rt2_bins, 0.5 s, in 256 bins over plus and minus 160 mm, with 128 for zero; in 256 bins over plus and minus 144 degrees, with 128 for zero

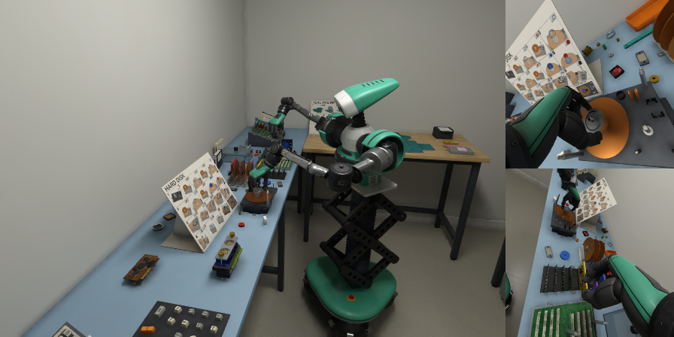R 330 -401 224, 0 0 -100, 87 50 0, 12, tips 15 33 124, 24 60 125, 6 61 125, -10 40 66, -21 40 59. L 577 -1 92, -1 1 -100, -98 18 1, 31, tips 15 -13 124, 15 -75 125, 6 -44 67, -10 -42 59, -22 -41 53. Base. Camera 968 1363 762, -24 -90 -37, -96 27 -2

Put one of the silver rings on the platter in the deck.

0 128 128 128 128 128 128 224 128 128 128 128 128 128 128 128 128 128 128 128 128 128 128 128 128 119 128 128 128 211 128 128 128 128 128 128 128 128 128 128 128 128 128 128 128 128 128 128
